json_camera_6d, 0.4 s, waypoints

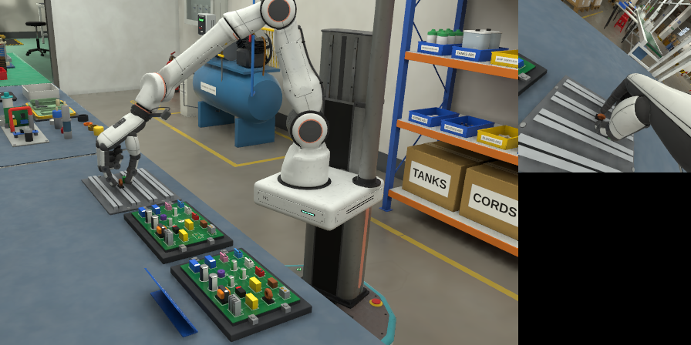R -408 20 1548, -1 94 34, -88 15 -45, 9, tips 21 44 177, 22 88 178, 9 62 106, -14 57 94, -30 55 85. Base. Camera 605, 3 -94 -35
{"arm": {"position": [-0.408, 0.020, 1.548], "rotation": [0.478, 0.306, -0.823, -0.878, 0.151, -0.453], "gripper": 0.009, "thumb": [0.021, 0.044, 0.177], "index": [0.022, 0.088, 0.178], "middle": [0.009, 0.062, 0.106], "ring": [-0.014, 0.057, 0.094], "little": [-0.030, 0.055, 0.085]}, "base": [0.000, 0.000, 0.000]}

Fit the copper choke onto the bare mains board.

{"arm": {"position": [-0.409, 0.020, 1.548], "rotation": [0.478, 0.307, -0.823, -0.878, 0.150, -0.454], "gripper": 0.000, "thumb": [0.021, 0.053, 0.177], "index": [0.023, 0.078, 0.179], "middle": [0.009, 0.061, 0.106], "ring": [-0.014, 0.057, 0.094], "little": [-0.030, 0.056, 0.085]}, "base": [0.000, 0.000, 0.000]}
